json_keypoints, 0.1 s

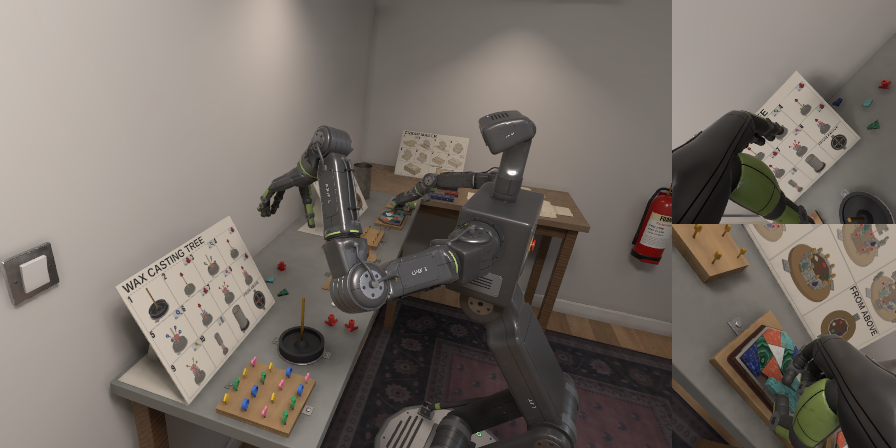R 498 -560 41, 11 -23 -97, 91 40 1, 5, tips 17 32 107, 18 59 109, 6 44 68, -10 41 61, -21 40 55. L 425 391 360, 1 0 -100, -100 -1 -1, 96, tips 15 12 123, 21 -106 124, 4 -106 125, -13 -107 122, -28 -104 102. Base. Camera -108 1107 736, 45 -80 -40, -85 -52 7
{"right": {"points": [484.5, -532.8, 157.5, 486.7, -564.9, 41.3, 509.1, -555.0, 41.5], "thumb": [17.2, 32.2, 106.7], "index": [18.1, 59.3, 108.6], "middle": [6.4, 44.0, 68.1], "ring": [-9.8, 41.3, 60.6], "little": [-21.5, 39.8, 55.2]}, "left": {"points": [423.3, 390.6, 480.4, 366.8, 390.4, 359.7, 482.8, 391.2, 361.2], "thumb": [15.0, 12.0, 123.1], "index": [21.1, -105.7, 124.2], "middle": [4.0, -106.2, 125.3], "ring": [-12.5, -106.9, 121.5], "little": [-28.1, -104.4, 102.2]}, "base": [0.0, 0.0, 0.000]}

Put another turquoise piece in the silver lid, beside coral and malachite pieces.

{"right": {"points": [485.0, -533.6, 156.3, 488.6, -565.2, 40.1, 508.2, -556.5, 40.3], "thumb": [17.2, 33.8, 105.2], "index": [19.3, 55.4, 106.7], "middle": [6.3, 44.1, 68.3], "ring": [-9.9, 41.4, 59.9], "little": [-21.0, 40.3, 55.0]}, "left": {"points": [423.4, 390.6, 480.5, 366.8, 390.2, 359.8, 482.8, 391.0, 361.2]}, "base": [0.0, -0.2, 0.000]}
